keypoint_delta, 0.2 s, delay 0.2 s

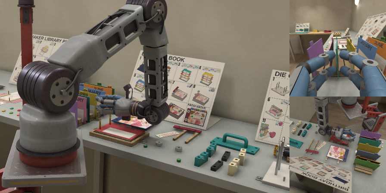R -147 453 1499, -87 5 49, 49 0 87, 7, tips 19 -12 146, 18 11 146, -18 12 146, -18 -11 147. Base. Camera 557, 2 27 96, 100 -6 0

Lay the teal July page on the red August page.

R455507523498501496502501504t500501500i500500500m500499500r500500500 B500500500
